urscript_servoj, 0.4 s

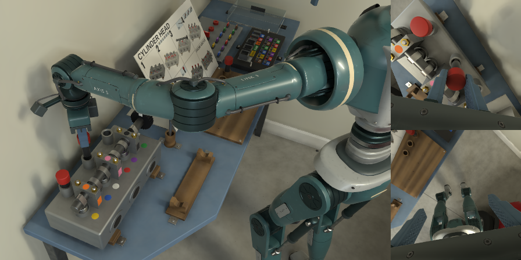R joints 120 32 -87 112 -59 97 -97, 342 -85 416, 0 0 -100, 0 -100 0, 110. L joints 49 97 -62 65 99 -81 -132, 286 708 203, 0 0 -100, 98 -18 0, 30. Torso joints 474. Base. Camera -415 815 942, 59 -37 -72, -47 -88 7
servoj([2.0924, 0.5632, -1.5182, 1.9554, -1.0336, 1.6981, -1.7014]) # right
rq_move(0) # right
servoj([0.8639, 1.6885, -1.0838, 1.1426, 1.7337, -1.4058, -2.2954]) # left
rq_move(185) # left
set_torso([0.474])
set_base([0.000, 0.000, 0.0000])

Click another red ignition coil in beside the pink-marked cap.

servoj([0.8377, 1.6720, -1.1253, 1.1308, 1.7597, -1.3417, -2.3020]) # left
rq_move(253) # left
set_base([0.000, 0.000, 0.0001])
